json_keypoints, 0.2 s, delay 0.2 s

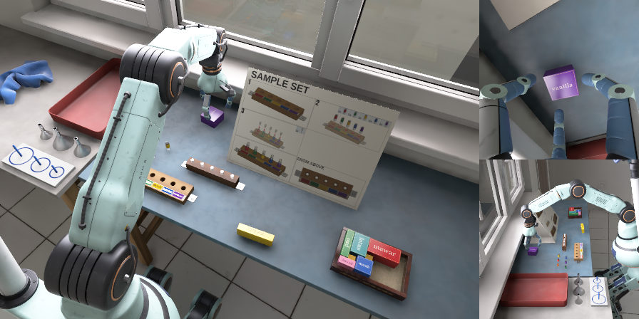R 605 96 64, -1 0 -100, -57 82 0, 81, tips 0 -49 147, 42 24 147, -41 24 147. Base. Camera -130 -317 830, 57 24 -78, 41 -91 2
{"arm": {"points": [605.4, 96.0, 184.4, 633.7, 54.4, 64.4, 575.8, 136.9, 64.4], "thumb": [0.0, -48.6, 146.6], "index": [42.2, 23.9, 146.9], "middle": [-41.4, 24.2, 147.1]}, "base": [0.0, 0.0, 0.000]}

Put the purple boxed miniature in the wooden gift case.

{"arm": {"points": [605.7, 96.5, 160.8, 634.1, 54.4, 40.9, 576.1, 137.4, 40.7], "index": [42.6, 24.0, 146.9], "middle": [-41.7, 24.3, 147.1]}}
